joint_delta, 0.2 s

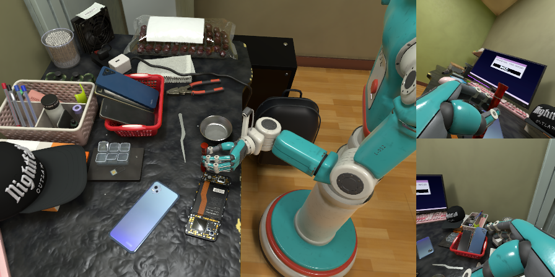R joints 84 44 -37 91 -89 71 -128, 422 -95 344, -5 79 -61, 99 10 5, 63, tips 10 -8 81, 14 69 82, 3 70 83, -8 70 80, -19 69 68. L joints 12 12 -23 89 94 77 -9, 392 233 95, 95 32 1, 31 -91 -27, 6, tips 12 -25 81, 13 -42 84, 2 -40 83, -9 -39 81, -14 -26 40. Torso joints 299. Camera 300 585 632, 15 -59 -80, -96 -27 2

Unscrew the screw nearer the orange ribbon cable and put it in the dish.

R501500500500500501500500 L550463490431487580499494t499486494i500511497m500505498r500501500l501500500
